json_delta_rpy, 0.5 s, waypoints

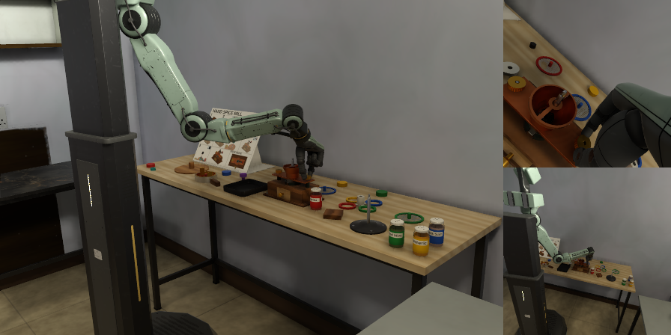R 448 -439 929, 0 1 -100, 100 2 0, 9, tips 20 36 148, 21 75 150, 9 54 76, -13 51 67. Base. Camera -937 -1375 1391, 73 64 -25, 65 -76 -3

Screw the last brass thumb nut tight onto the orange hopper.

{"arm": {"position": {"x": 0.0, "y": -0.1, "z": -0.1}, "rotation": {"roll": -0.2, "pitch": -0.2, "yaw": -8.9}, "grip": 0.00, "thumb": {"thumb_x": 2.1, "thumb_y": 14.8, "thumb_z": -4.0}, "index": {"index_x": 1.9, "index_y": -13.4, "index_z": -4.5}, "middle": {"middle_x": 0.0, "middle_y": -0.8, "middle_z": 0.5}, "ring": {"ring_x": 0.0, "ring_y": 0.0, "ring_z": -0.1}}}
